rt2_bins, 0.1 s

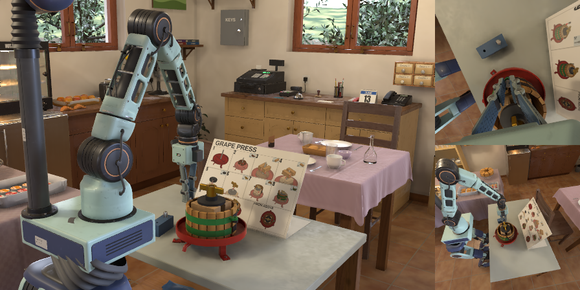R 417 51 144, 1 1 -100, 100 -1 1, 13. Base. Camera -727 -914 674, 78 58 -23, 60 -80 1

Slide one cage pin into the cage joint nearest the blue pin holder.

0 128 128 127 128 128 128 255 128 128 128
